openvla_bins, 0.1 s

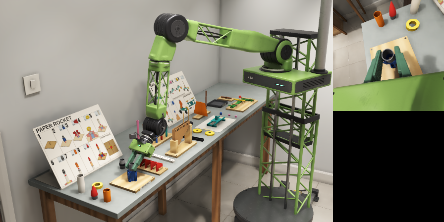R -166 264 1743, -46 80 -38, -79 -18 59, 30. Base. Camera 874, -3 -95 -32

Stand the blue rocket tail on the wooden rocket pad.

128 128 128 128 128 128 94 128 128 128
